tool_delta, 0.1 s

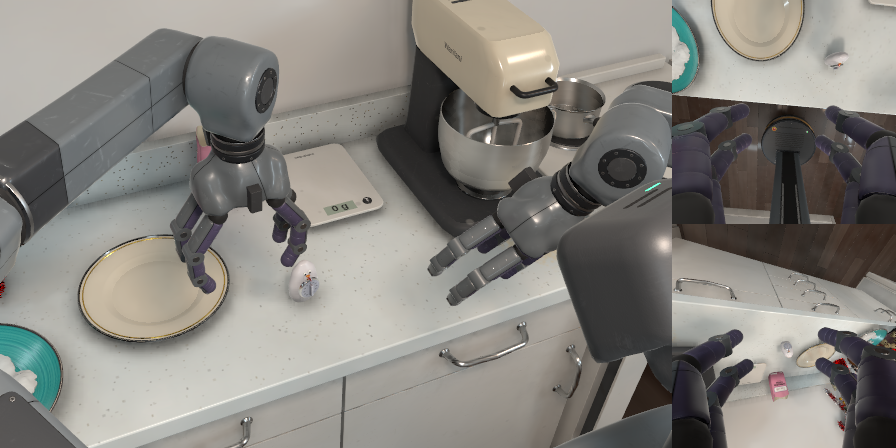R 193 694 708, -47 86 19, -71 -24 -66, 95, tips 22 -61 176, 22 53 176, -22 53 176, -22 -53 176. L -107 673 703, -4 100 5, 89 1 46, 96, tips 22 61 176, 22 -54 176, -22 -54 176, -22 54 176. Camera 920, 1 66 75, 100 -2 0

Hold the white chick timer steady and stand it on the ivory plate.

R503492522491487493482t500509500i500488500m500488500r500512500 L531534521499504498489t500491500i500504500m500504500r500496500
